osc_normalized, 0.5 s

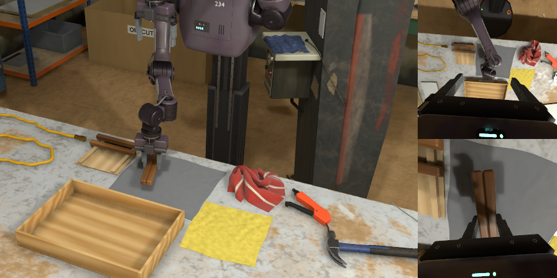R 514 -56 54, 0 -1 -100, -28 96 -1, 39. L 438 -70 500, 0 0 -100, 0 100 0, 110. Base. Camera 1856 681 1114, -79 -31 -53, -38 92 3

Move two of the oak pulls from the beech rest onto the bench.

[0.093, 0.058, -0.009, -0.032, -0.009, -0.104, 0.38, 0.000, 0.000, 0.000, 0.000, 0.000, 0.000, -1.00, 0.000, 0.000, 0.000]
